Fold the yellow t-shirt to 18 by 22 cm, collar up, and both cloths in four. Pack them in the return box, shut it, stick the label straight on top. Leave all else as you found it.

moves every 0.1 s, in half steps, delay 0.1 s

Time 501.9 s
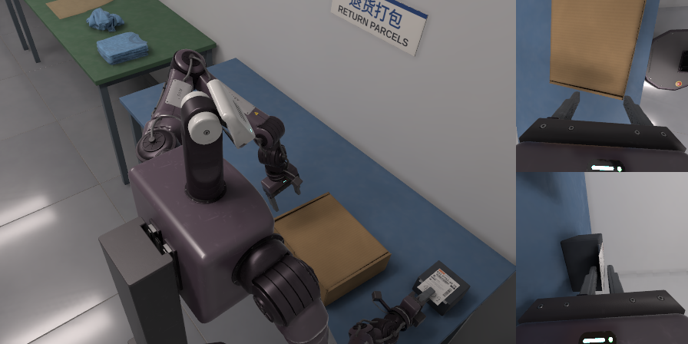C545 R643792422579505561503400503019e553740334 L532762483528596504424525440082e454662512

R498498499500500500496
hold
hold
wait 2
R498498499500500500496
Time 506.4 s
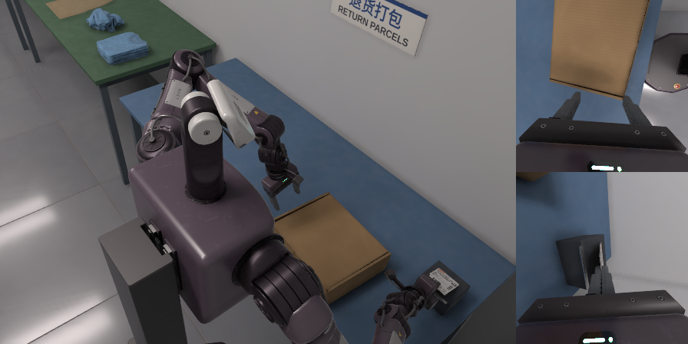C545 R645782424571542556533409526000e563727320 L532762484528596503426523437079e453662512

R502448508 L504496519492476502500
R496446507500500500500 L505494521490472500497
R483446510502500497500 L505494521490470500500
R473448515503500495500 L507494522489472502497
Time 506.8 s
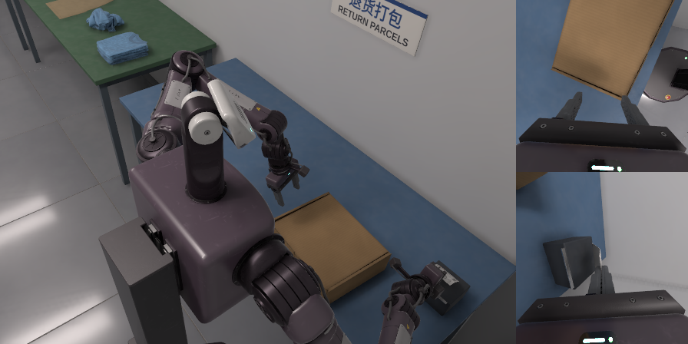C545 R645771426571543556534410526000e566724318 L534761488526597502440518422072e452663512

R464456517504500493500 L509494518491472503500
R460466519504500493500 L510496517492472502497
R458480520503500495500 L513498513492474502500e516498498
R457490521503500495500 L514498512492476502497
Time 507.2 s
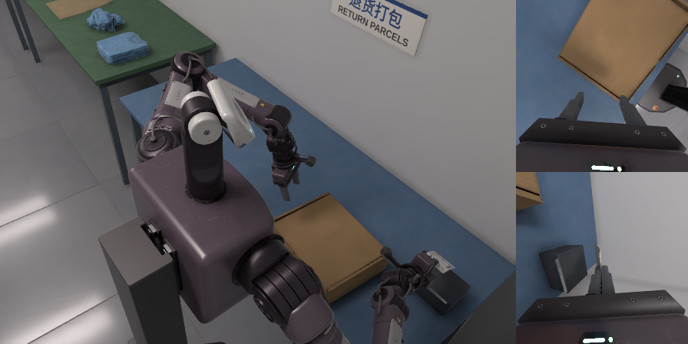C545 R637763430573538557530407524000e565723316 L536760493524597500458511410066e453664512

R451494522503500495500 L513498509494476501500
R448494523503500495500 L513498509494478501497
R444492522505500496500 L513498509494478501500
R440494525505500496500 L513498506493478503497
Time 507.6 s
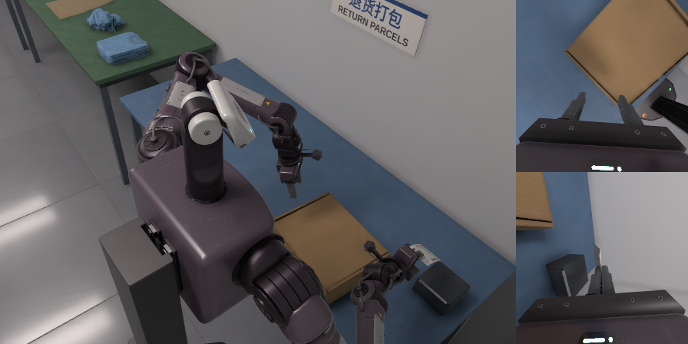C545 R627762435574534558527406521000e563727318 L540760495523597500475505403060e457664512

R437496525502500497500 L514498505493478503500
R437496525502500497500 L514500507494478501497
R436496524503500495500 L514500507494480501500
R436496524503500495500 L514498505494480501497
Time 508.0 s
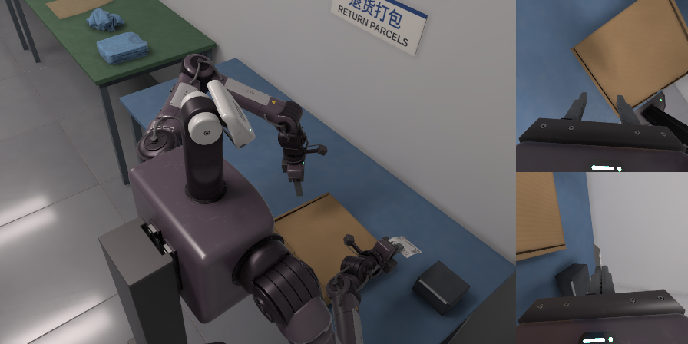C545 R613761441575531559524405519000e559732322 L543760497521598499492500400054e460665511

R436496524503500495500 L514498505494478501500
R436496524503500495500 L514498505493478503497
R438496523 L517498504493478503500e522500496
R441498520502502497500 L517500504494478501497e523496494
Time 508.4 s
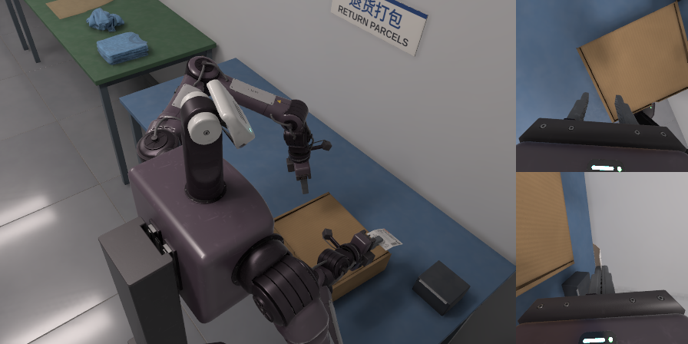C545 R599760447576527560521404517000e553739329 L547760498520598497509495401048e463666511

R442500519 L515500503496478502500e523500494
R442502519502502497500 L516500501496480502497e526508494
R441502520502504497500 L517502500495480504500
R442504519 L517504500495478504497
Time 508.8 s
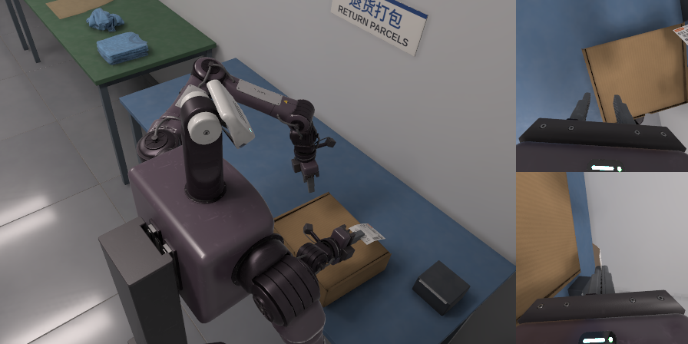C545 R586761451577524559519403515000e546744336 L551761499518598497525492404042e468666510

R442504519503502499500 L518504498496478502500
R440506517504502498500 L518504498494480501497
R440506517502502497500e446514534 L519504496494480501500
R443506517501504498500e429514527 L518508495496480502497
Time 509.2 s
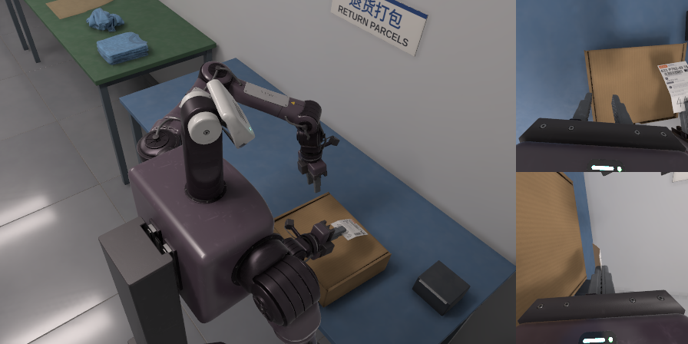C545 R573762456579522558518403513000e537748343 L555762499517598495541488410036e473668508

R447506515e425512522 L518506495496482502500
R454506510501502498500e437506515 L515504496496484502500
R466504508e453502512 L512502496496488502500
R478502504e467500509 L509502497499492502500
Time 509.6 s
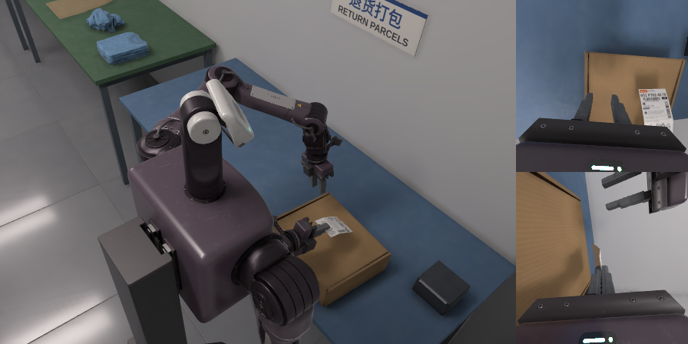C545 R562764460580521556517402512000e521750348 L559764499516599494553486416033e478670507

R488502499 L505500496500496500500
R497500498
hold
hold
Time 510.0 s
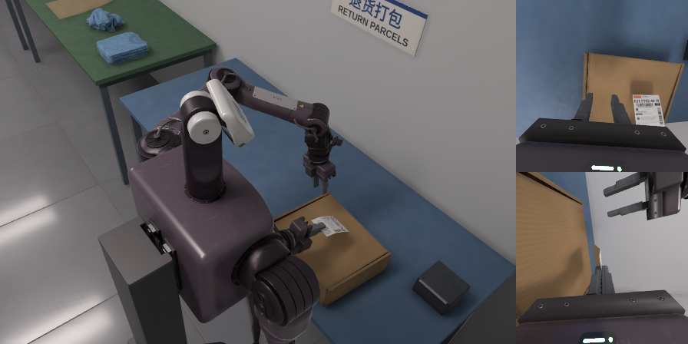C545 R560764460580521556517402512000e517750349 L560764499516599494555486418033e479671506

R498502499 L501500496
R499506502501502498500 L502500489502500501500
R498512503 L506500485501500503500
R498516503 L508500481501500503500
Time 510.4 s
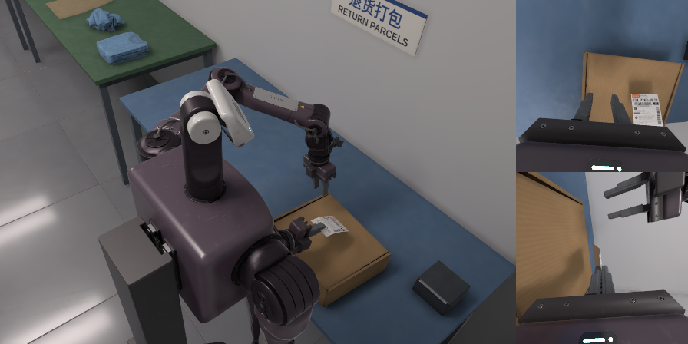C545 R559765461581520555517402512000e516750350 L561764498515599494555487418033e480671506

R501520503501502498500 L510502478502502504500
R501520503501504498500 L511502476501502506500
R499520502 L511502476501500506500
R500520500503502499500 L508504477502500504500
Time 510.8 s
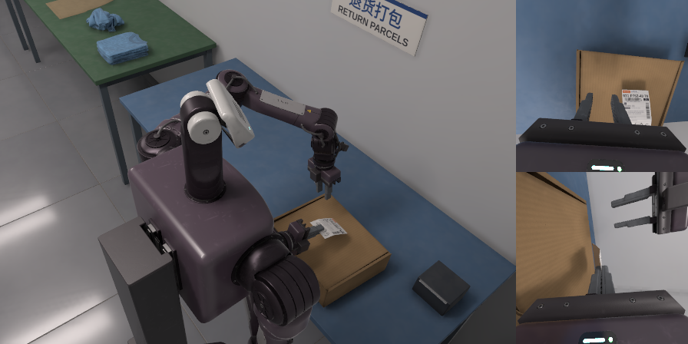C545 R559770462582519554516402511000e515750352 L563765494512599495555489417033e484671503

R498518499 L508506477501502503500
R498518499500500500500 L510506475501500503500
R498518499 L511506476502500504500
R499516497 L511506476502500504500
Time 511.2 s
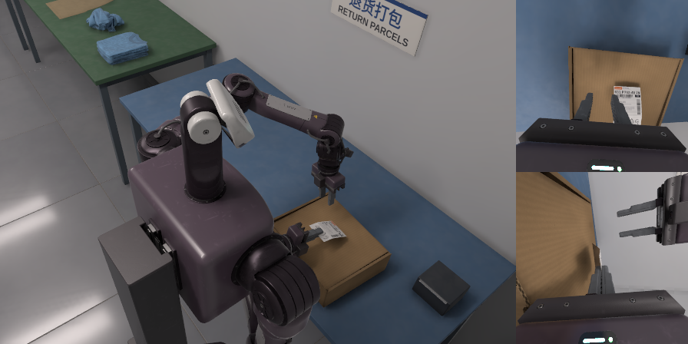C545 R559774463582519554516402510000e514750353 L565766489509599496555491417033e489672501

R499514497 L510506478
R498514496 L508506477502500501500
R495512497 L510504478502500504500
R496510495 L510504478502500504500
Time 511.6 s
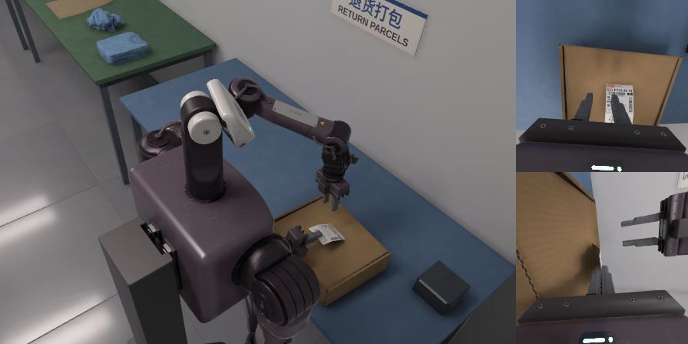C545 R559778462582519554516402510000e514750354 L568768484507600497555494417033e494674497

R496510495 L510506475
R494510494499500502500 L510508475502500504500e527500477
R493508496 L510508478
R494508494 L510506478502500504500
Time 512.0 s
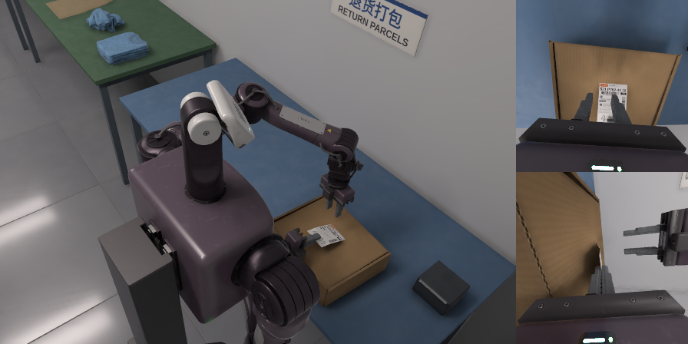C545 R558780462582520554517402511000e513751354 L571770479504600498556496417033e499674493

R496510495 L509508480
R495510497 L506510480502500504500
R497508498 L505512482
R497506498499500502500 L506510485502500501500
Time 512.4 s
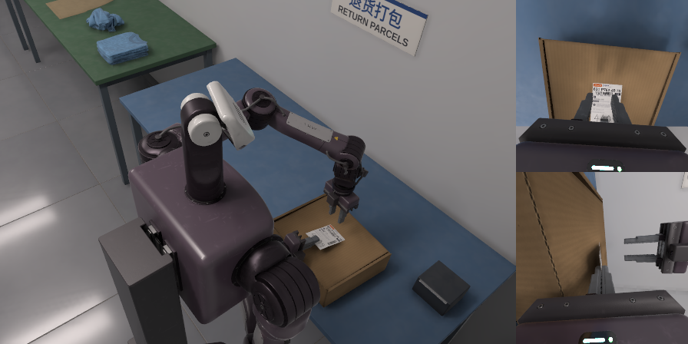C545 R557783461582520554517402511000e512751354 L573772475501600499556499417033e503676488

R497504498 L505506489502500501500
R497502498 L503504492
hold
hold
